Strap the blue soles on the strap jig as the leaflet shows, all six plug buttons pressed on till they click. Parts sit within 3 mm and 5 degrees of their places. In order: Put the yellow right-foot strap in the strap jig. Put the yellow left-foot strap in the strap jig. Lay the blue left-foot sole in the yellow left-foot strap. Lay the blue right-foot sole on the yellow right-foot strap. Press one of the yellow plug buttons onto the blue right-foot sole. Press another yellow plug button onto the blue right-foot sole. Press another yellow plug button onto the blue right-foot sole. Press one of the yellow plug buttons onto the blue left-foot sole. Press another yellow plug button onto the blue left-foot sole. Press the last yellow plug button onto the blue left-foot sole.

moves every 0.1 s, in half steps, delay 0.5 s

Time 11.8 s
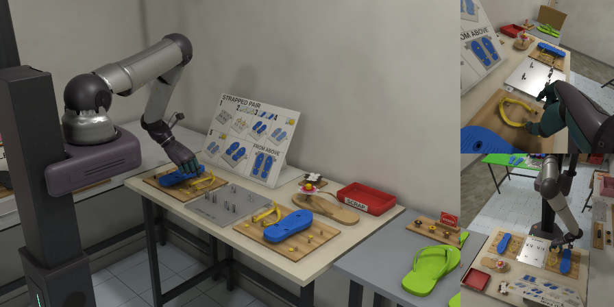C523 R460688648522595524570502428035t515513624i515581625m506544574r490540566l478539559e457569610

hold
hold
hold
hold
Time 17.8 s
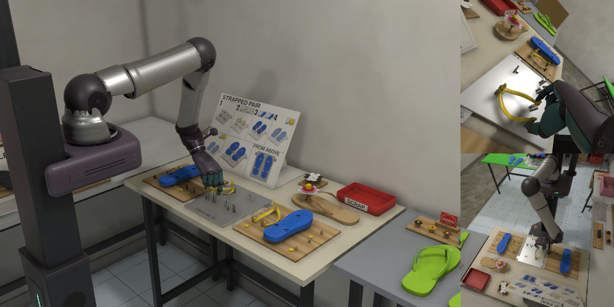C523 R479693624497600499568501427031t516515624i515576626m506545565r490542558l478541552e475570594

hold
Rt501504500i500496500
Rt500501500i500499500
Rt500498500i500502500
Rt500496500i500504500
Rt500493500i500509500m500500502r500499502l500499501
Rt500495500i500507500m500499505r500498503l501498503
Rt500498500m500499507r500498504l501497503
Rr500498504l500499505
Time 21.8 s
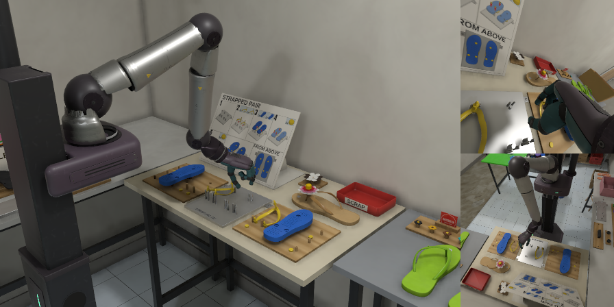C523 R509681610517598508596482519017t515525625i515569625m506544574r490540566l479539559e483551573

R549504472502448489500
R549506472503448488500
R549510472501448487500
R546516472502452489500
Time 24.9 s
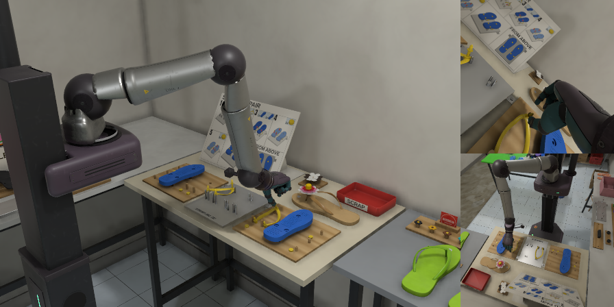C523 R532691599521594525550467580017t515525625i515569625m506544574r490540566l479539559e495567541

hold
hold
Rt500505500i500497501
hold
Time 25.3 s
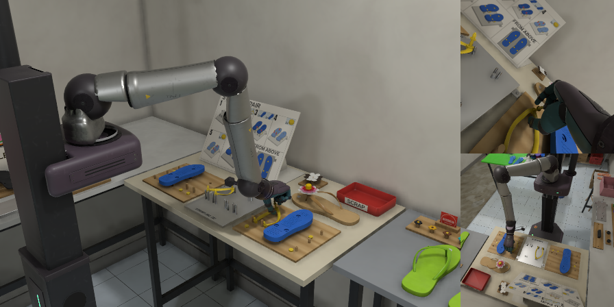C523 R532698599522594525550467580017t515525625i515569625m506544574r490540566l479539559e496574542

Rt500505500i500496500
Rt500505500i500493500
Rt500504500i500493500
Rt500505500i500494500
Rt500505500i501493500
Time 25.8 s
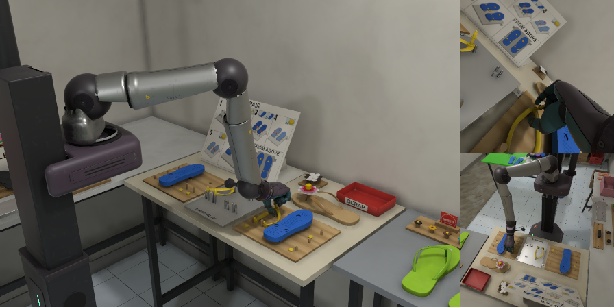C523 R532699599522594525550467580013t515528625i515567626m506544574r490540566l479539559e496575542

Rt500502499i501496499
Rt500505498i501493497m500500498r500500498l500501498
Rm500500497r500500497
Rt501508498i501492498l501500497
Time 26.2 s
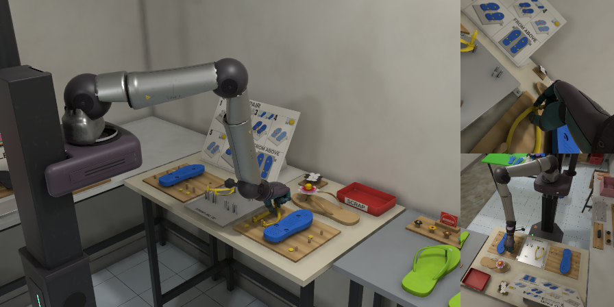C523 R532699599522594525550467580005t515532625i515560626m506544574r490540566l479539559e496575542

Rt501508498i501493499m500500497r500500497l500500498
Rm500500497r500500497l500500498
Rt501508498i501492498m500500497l500501498
Rm500500497r500501498l500501498
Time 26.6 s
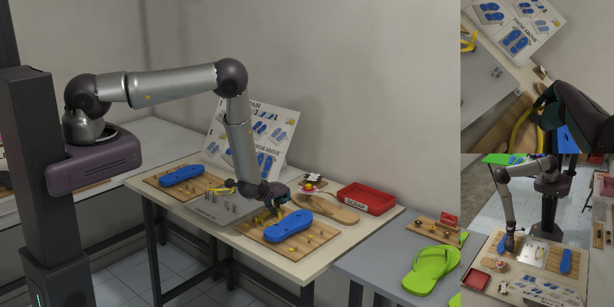C523 R532699599522594525550467580003t515533624i516558625m506544573r490540565l479539559e496575542

Rm500500497
R497494501r500501498l500501498
R497476501m500500498
R500454500t501509498r500501499e495458490
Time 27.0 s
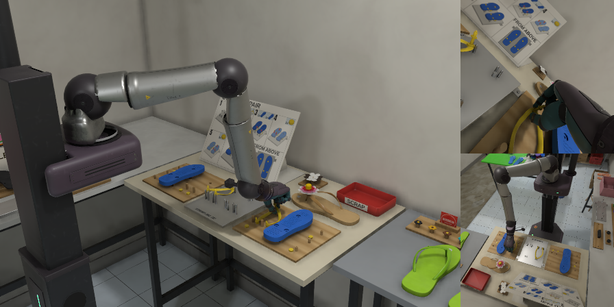C523 R532699599522594525550467580003t515533624i516558626m506544569r490540561l479540555e496575542

R500432500r500501499
R502426504i501492497
R514436519500502500500m500500499
R531458534498506499500i501491497
R545488545498508499500
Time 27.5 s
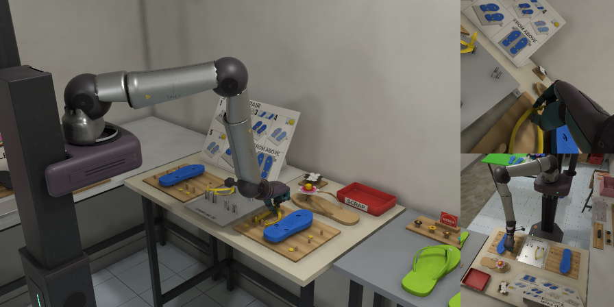C523 R532697599522594525550467580003t515533624i516558626m506544566r490541559l478541553e496574542

R547516549498508499500
R536546537
R521562523
R508566510
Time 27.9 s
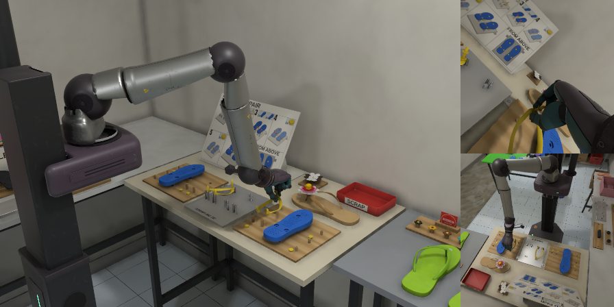C523 R534686601522594525551467580003t515533625i516558626m506544565r490542558l478541553e494563542

R501556503
R500536500
R498518499
R498506499
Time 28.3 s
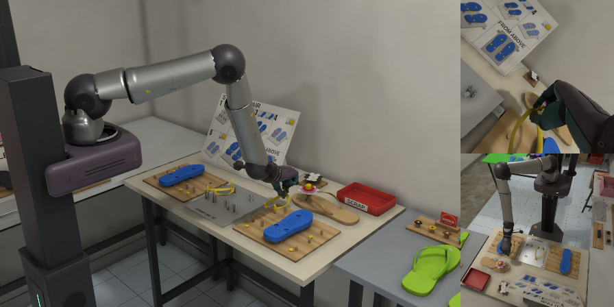C523 R541691608523595523554468578003t515533625i516558626m506544565r490542558l478541553e495570547

hold
hold
hold
hold
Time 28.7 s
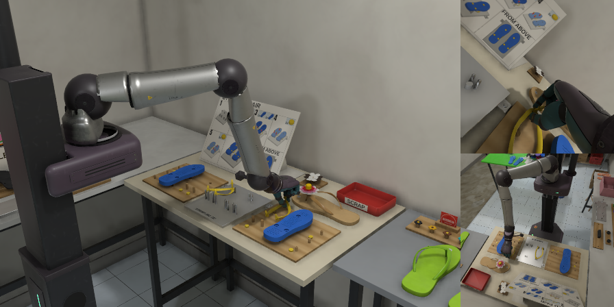C523 R541698608523594523554468578003t515533625i516558626m506544565r490542558l478541553e496576548

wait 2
Rt501505499i501496499
Rt500499500i500499500
Rt500498500i500502500
Rt500496500i499504500
Rt500490499i499512499m500500502r500500502l500500501
Rt500489499i499512499m500501504r500498503l500500503
Rt500494499i500508499m500500504r500497504l501498505
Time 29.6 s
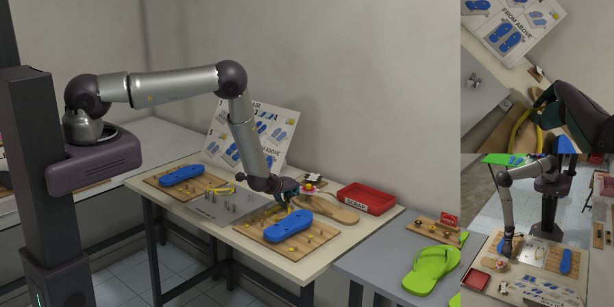C523 R541699608523594523554468578003t515533625i516558626m506544565r490542558l478541553e496577548

Rt500499500m500500504r500498504
Rr500499503
Rm500500502r500500502l500500502
Rt500501500m500500502r500500502
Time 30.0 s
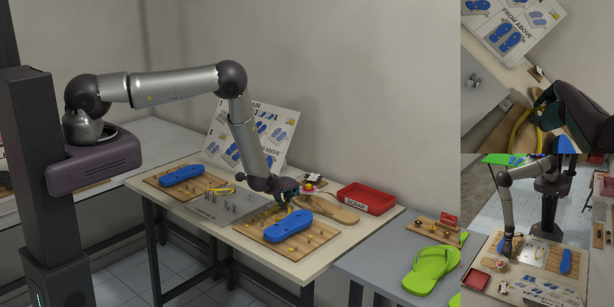C523 R541699608523594523554468578013t515526625i515565626m507544566r490542559l478541553e496577548

Rm500500502
Rm500500502r500501501l500500501
Rm500500502r500501501
hold
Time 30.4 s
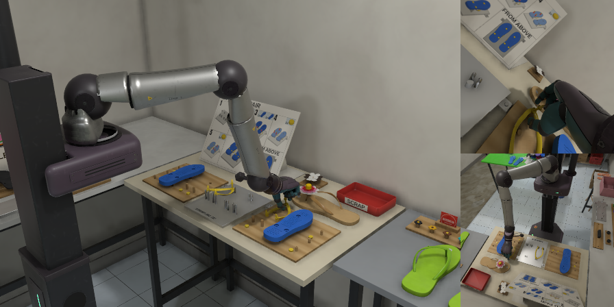C523 R541699608523594523554468578020t515523624i515570625m507544570r490539564l479539558e496577548

hold
hold
R498472499
R498444499
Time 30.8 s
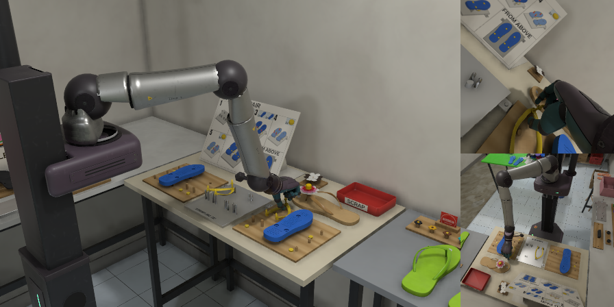C523 R541699608523594523554468578019t515523624i515570625m507544572r490539565l479539559e496577548

R498416499
R497410498500502500500
R496428495503510502500
R494454491507518504500t500493500i500507500
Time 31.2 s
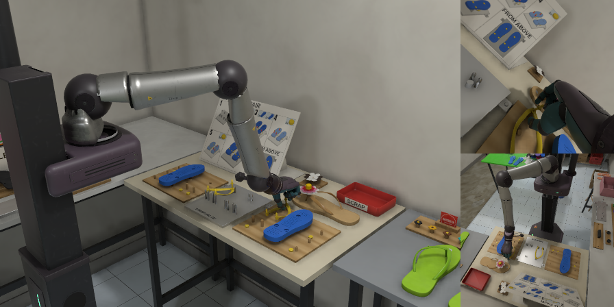C523 R541699608523594523554468578019t515523624i515570625m507544574r490540566l479539560e496577548

R489478488511530509500t500485500i500515500
R486490484514538511500
R484494480516544512500
R483496478519546512500t500496500
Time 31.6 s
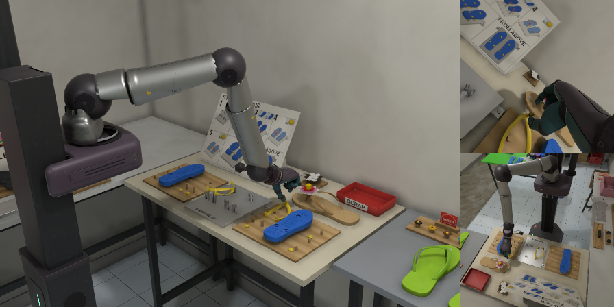C523 R541687608524594523554467578019t515523624i515570625m507544574r490540566l479539560e494565547

R483496478519546512500
R483498478517546514500
R485498479517546514500
R484498480517546514500e500502500
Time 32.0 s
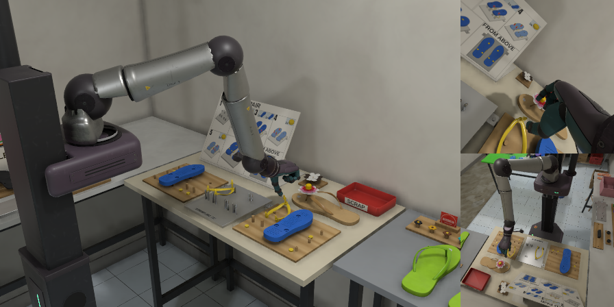C523 R540683607523594525567466566039t515511624i515584625m507544574r490540566l479539560e493561548

R484500480517546514500e501504498
R483500478516546512500e501504498
R483500478517546514500
R483500478517546514500
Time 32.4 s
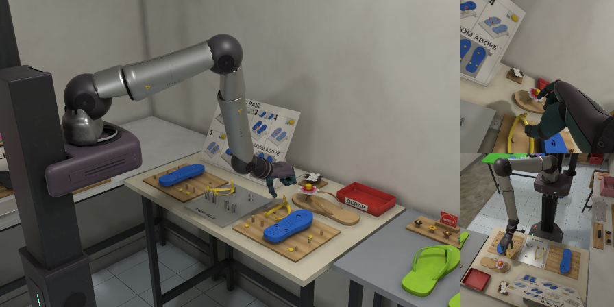C523 R538683603523593528584466543042t515508624i515585625m507544574r490540566l479539560e493561548

R482500479517546514500
R484500480519546512500
R482502479517546514500
R484504480517546514500
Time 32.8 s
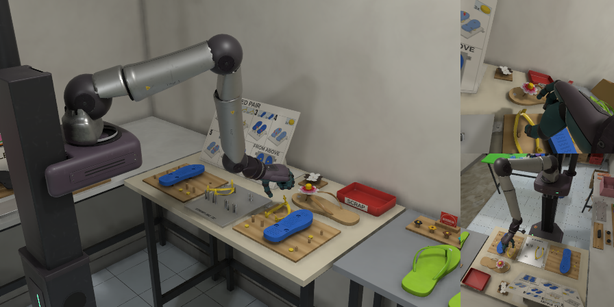C523 R536682601523592531593469521042t515508624i515585625m507544574r490540566l479539560e493561548

R483506478517546514500
R482508479517546514500
R482510479517546514500
R484512480517546514500
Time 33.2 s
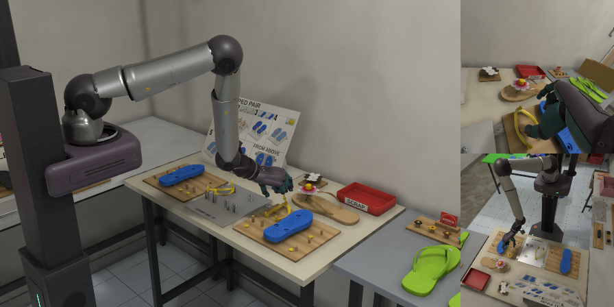C523 R533683597525590535597477490042t515508624i515585625m507544574r490540566l479539560e494562547

R484518480516546512500e507526485
R484526480516544512500e508532484
R486534484512536510500
R490538486510526506500
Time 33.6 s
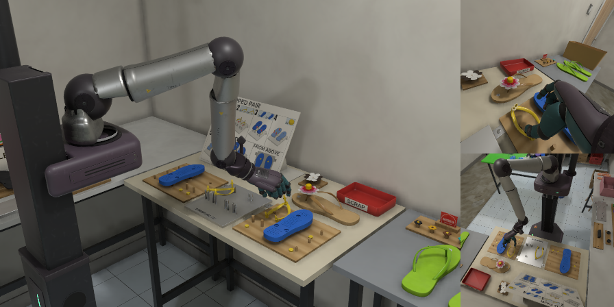C523 R531684594528589537592486464042t515508624i515585625m507544574r490540566l479539560e494563546

R494530494505516503500
hold
R497506498502502501500
R498500499
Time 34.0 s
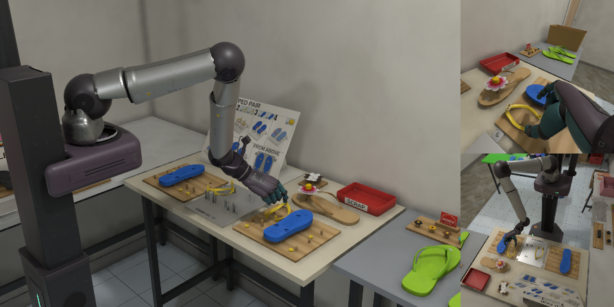C523 R529687591530588538581497441042t515508624i515585625m507544574r490540566l479539560e495568544

hold
hold
hold
hold
